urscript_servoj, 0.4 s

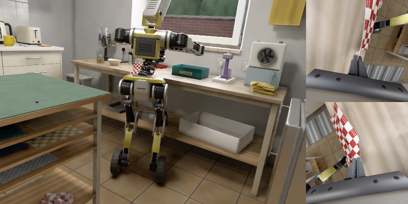R joints 75 32 -87 121 71 -70 35, 360 -1 849, 12 37 -92, 81 -57 -13, 2. L joints 73 39 -72 83 -94 105 110, 465 217 855, -23 -1 -97, -89 40 21, 2. Torso joints 346. Base. Camera -1658 -289 1121, 95 13 -28, 16 -98 8
servoj([1.3173, 0.5670, -1.5178, 2.1055, 1.2330, -1.2198, 0.6168]) # right
rq_move(249) # right
servoj([1.2824, 0.6819, -1.2651, 1.4466, -1.6362, 1.8258, 1.9142]) # left
rq_move(251) # left
set_torso([0.346])
set_base([0.000, 0.000, 0.0000])

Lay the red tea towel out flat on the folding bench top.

servoj([1.3398, 0.5182, -1.5160, 1.9578, 1.3158, -1.2976, 0.6219]) # right
rq_move(248) # right
servoj([1.3030, 0.5722, -1.2897, 1.2759, -1.6794, 1.8089, 1.8518]) # left
rq_move(255) # left
